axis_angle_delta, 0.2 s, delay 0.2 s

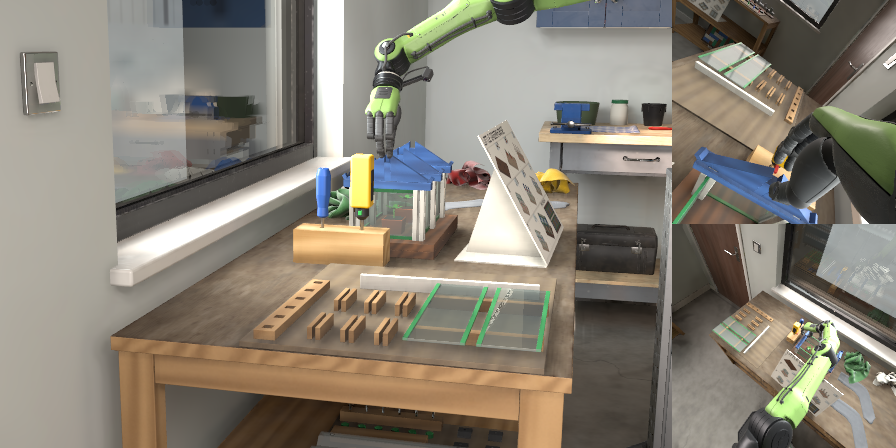R 184 -744 225, 3 1 -100, 100 -6 3, 22, tips 15 28 125, 24 65 126, 7 65 126, -10 40 66. Base. Camera 2125 -432 451, -96 -21 -19, -21 98 0

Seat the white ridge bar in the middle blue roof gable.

position: 0.0 0.1 3.8; rotation: -0.84 0.10 -0.53 0.2; gripper: 2.2; thumb: 0.0 0.1 0.0; index: 0.0 0.0 0.0; middle: 0.0 -0.1 0.0; ring: 0.0 -0.1 0.0
base: 0.0 0.0 0.0
